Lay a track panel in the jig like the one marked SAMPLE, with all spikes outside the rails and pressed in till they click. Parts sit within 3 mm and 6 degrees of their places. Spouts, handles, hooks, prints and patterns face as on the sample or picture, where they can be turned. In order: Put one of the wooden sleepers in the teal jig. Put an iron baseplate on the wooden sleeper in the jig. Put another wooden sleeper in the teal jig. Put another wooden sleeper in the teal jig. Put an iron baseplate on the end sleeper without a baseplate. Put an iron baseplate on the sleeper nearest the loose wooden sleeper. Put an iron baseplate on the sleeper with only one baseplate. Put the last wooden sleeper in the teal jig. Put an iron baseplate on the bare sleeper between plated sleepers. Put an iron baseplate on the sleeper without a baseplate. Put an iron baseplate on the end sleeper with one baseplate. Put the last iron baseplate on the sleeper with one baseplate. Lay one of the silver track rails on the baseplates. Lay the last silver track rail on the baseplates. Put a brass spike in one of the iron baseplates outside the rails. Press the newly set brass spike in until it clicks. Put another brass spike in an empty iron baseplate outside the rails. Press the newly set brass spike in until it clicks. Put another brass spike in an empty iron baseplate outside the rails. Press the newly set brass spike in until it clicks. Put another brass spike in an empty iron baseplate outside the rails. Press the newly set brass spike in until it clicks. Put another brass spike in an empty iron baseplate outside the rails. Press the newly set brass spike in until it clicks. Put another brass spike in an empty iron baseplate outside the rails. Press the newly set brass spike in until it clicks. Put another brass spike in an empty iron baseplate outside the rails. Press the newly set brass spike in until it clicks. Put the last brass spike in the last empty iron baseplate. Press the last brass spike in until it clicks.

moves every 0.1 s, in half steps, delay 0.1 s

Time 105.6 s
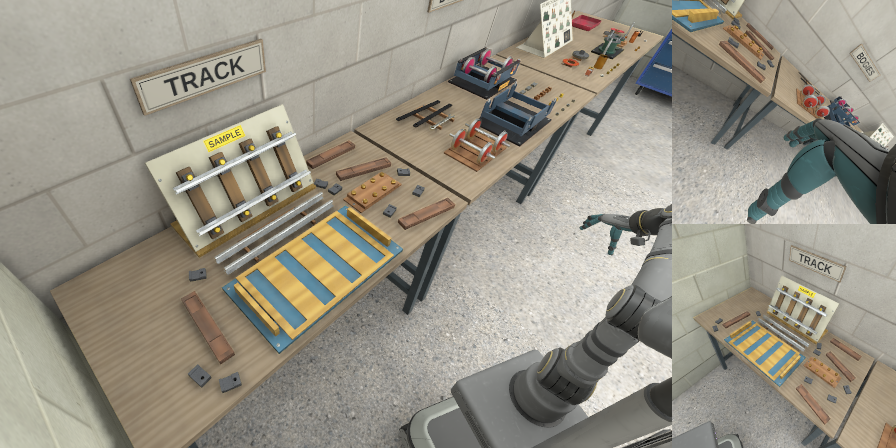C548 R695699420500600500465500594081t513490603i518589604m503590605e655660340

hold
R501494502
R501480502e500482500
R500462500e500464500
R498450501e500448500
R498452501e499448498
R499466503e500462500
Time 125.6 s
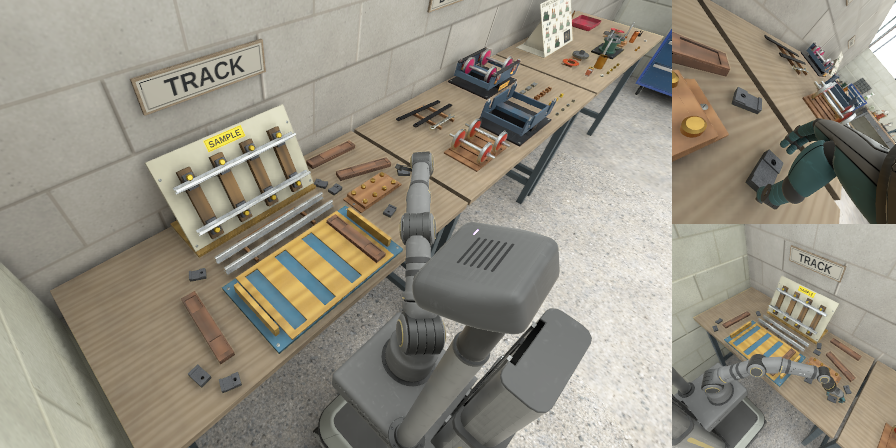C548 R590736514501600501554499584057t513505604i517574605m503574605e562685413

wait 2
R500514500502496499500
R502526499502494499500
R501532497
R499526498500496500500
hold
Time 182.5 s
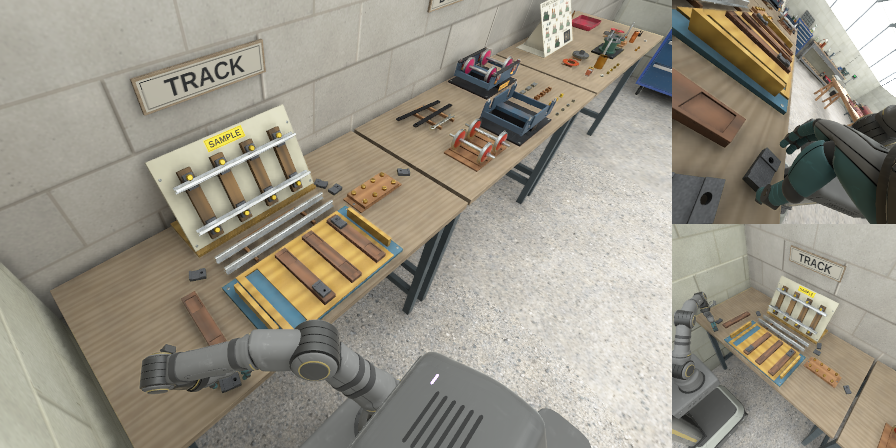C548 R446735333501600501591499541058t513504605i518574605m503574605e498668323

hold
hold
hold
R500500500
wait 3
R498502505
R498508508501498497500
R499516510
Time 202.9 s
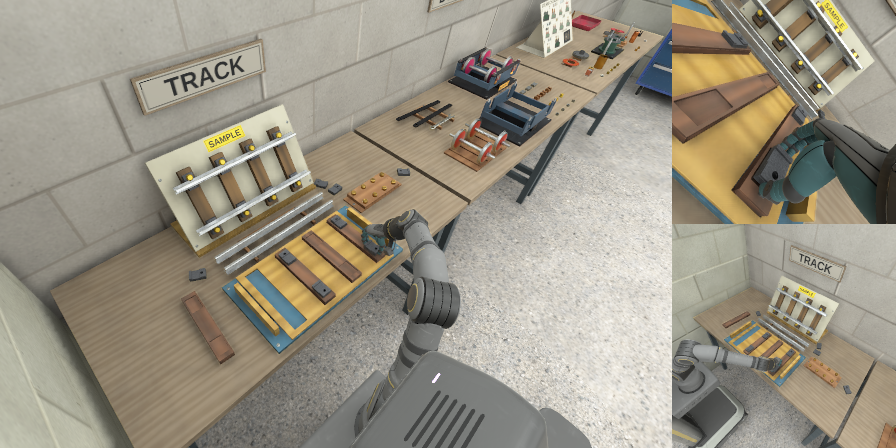C548 R539733437500600503430498572043t513509604i518565605m503565605e554662345

R500502500
hold
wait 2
Rt500520497i500488498m500492498
R500502500t500507500i500496500m500497500
Rt500499500i500501500m500501500
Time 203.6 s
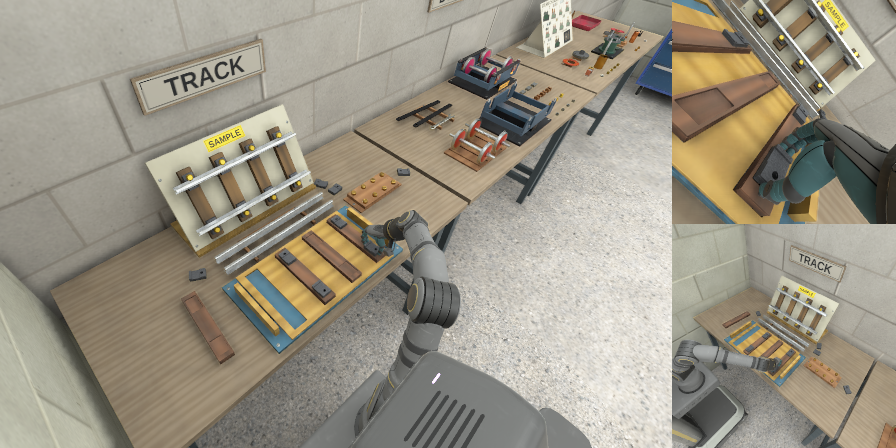C548 R539733437500600503430498572043t512509604i518564605m504565605e555662345

R500500500t500499500i500501500m500501500
Rt500498500i500502500m500502500
R498496501t500498500i500502500m500502500
R498490501t500495500i500506500m500506500
R498484501500498500500t500496500m500505500
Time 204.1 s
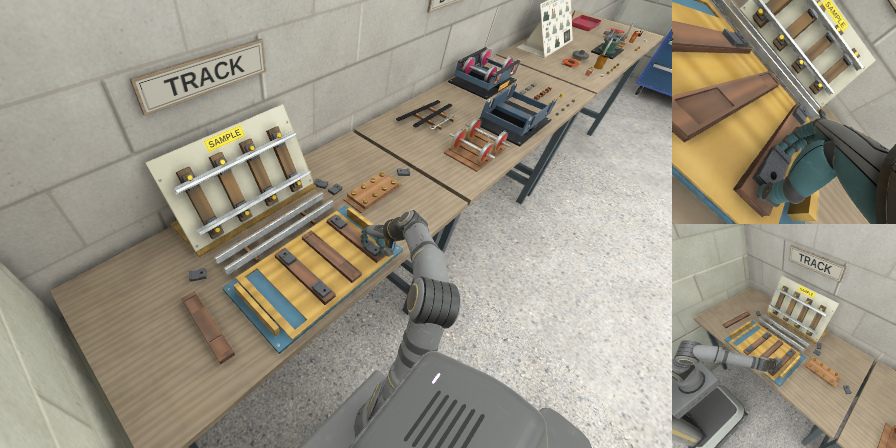C548 R539733436500600502430498572048t512507605i518567606m504567606e555662345

R494472497500496500500t501500500
R484464491500492500500t500502500i500501500
R452462474500482500500
R419470456499470498500
R391480439499462498500t500501500
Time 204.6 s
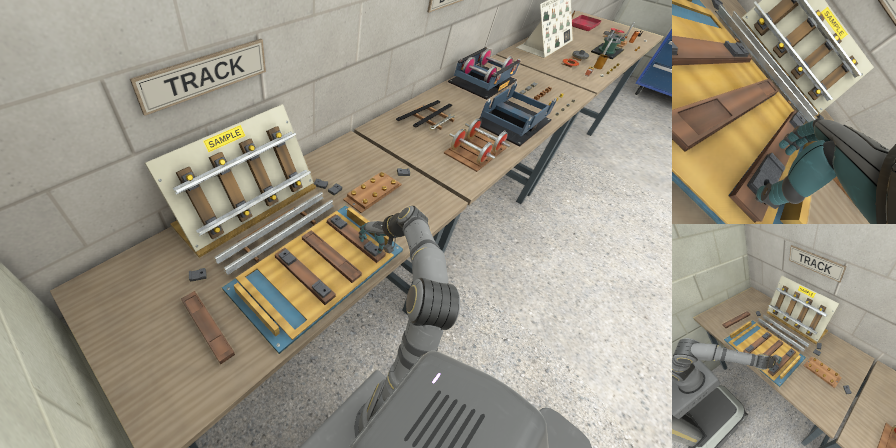C548 R535727434500600503426498567054t513505605i518572606m504572606e552660342

R377488431498458501500
R371494427498456501500
R370498426498454501500
R370500426498454501500
R370498426498454501500
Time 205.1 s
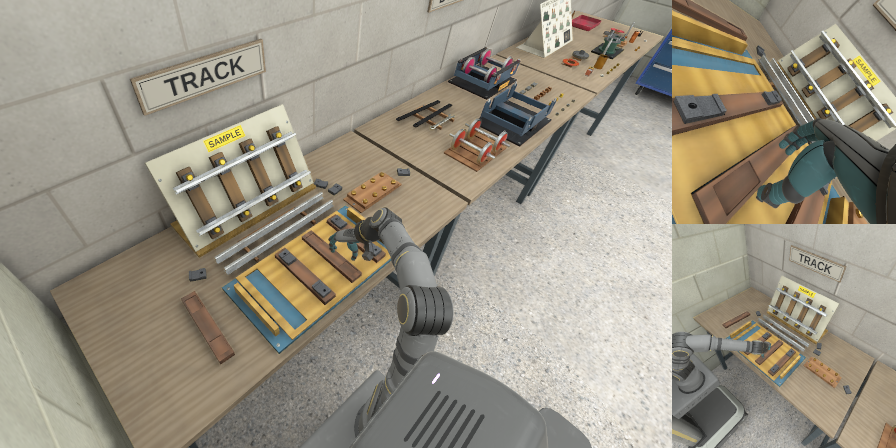C548 R510725420500600502409499542054t513506605i518572606m504572606e546656337

R370500426498454501500
R370500426499454498500
R370500426499454498500
R371500427500454500500
R371498427498454501500e480512529
